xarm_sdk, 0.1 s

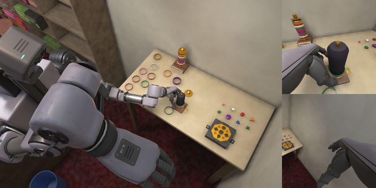R 603 -143 764, 0 0 -100, 100 0 0, 96, tips 15 -12 123, 26 105 124, 5 106 125, -16 106 122, -40 102 103. L 575 422 64, 48 -13 -87, -19 -98 4, 44, tips 15 -6 124, 24 -86 126, 5 -44 71, -11 -41 62, -27 -39 57. Base. Camera 674 -231 1222, -25 46 -85, 94 34 -9
right.set_servo_cartesian([602.6, -143.2, 764.3, 180.0, 0.0, 90.0])
right.set_gripper_position(850)
right.move_thumb(15.0, -12.0, 123.1)
right.move_index(25.9, 105.4, 124.4)
right.move_middle(5.0, 106.3, 125.3)
right.move_ring(-16.1, 106.2, 121.7)
right.move_little(-39.7, 102.0, 103.2)
left.set_servo_cartesian([574.7, 421.7, 63.5, 177.3, -29.7, -9.7])
left.set_gripper_position(389)
left.move_thumb(15.5, -5.8, 124.2)
left.move_index(24.0, -85.7, 125.8)
left.move_middle(5.0, -43.8, 71.2)
left.move_ring(-11.5, -41.3, 62.4)
left.move_little(-27.3, -38.8, 56.7)
base.move(0.0, 0.0, 0.0)

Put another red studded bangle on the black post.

right.set_servo_cartesian([602.5, -143.1, 764.2, 180.0, 0.0, 90.0])
left.set_servo_cartesian([540.2, 440.4, 66.6, 177.3, -29.7, -3.7])
left.set_gripper_position(388)
left.move_thumb(15.5, -6.0, 124.2)
left.move_index(23.6, -85.8, 125.8)
left.move_middle(5.0, -43.8, 74.2)
left.move_ring(-11.6, -41.1, 64.7)
left.move_little(-27.5, -38.2, 59.0)
base.move(0.0, -0.1, 0.0)
